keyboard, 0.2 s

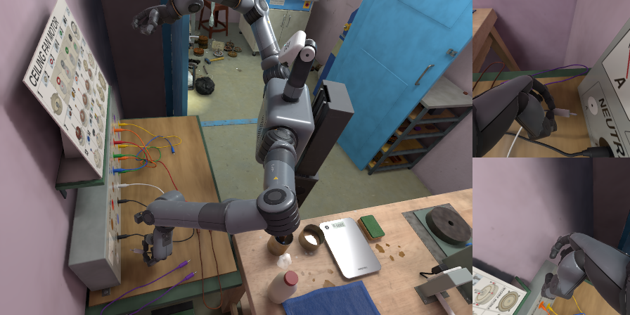R -282 445 948, -55 57 -61, -60 24 77, 18, tips 17 23 107, 26 70 109, 6 44 75, -13 40 66. L -163 892 335, -58 81 6, -47 -40 79, 0, tips 15 -34 108, 24 -49 109, 6 -45 63, -14 -42 56. Base. Camera 951, 12 74 66, 99 -16 0

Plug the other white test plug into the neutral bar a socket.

R> x1 L> a5 f4 s4 q1
